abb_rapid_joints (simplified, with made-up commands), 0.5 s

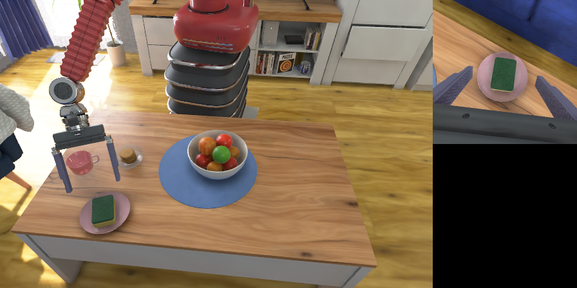R joints 17 78 58 -127 -33 87, 821 -126 127, 46 31 -83, 54 -84 -1, 128. Camera 1217 360 785, -69 -19 -70, -26 96 0
MoveAbsJ [17.4,77.8,58.0,-127.0,-33.1,87.4], v10, fine, tool0;
g_MoveTo 128.0;

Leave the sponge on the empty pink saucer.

Stop;
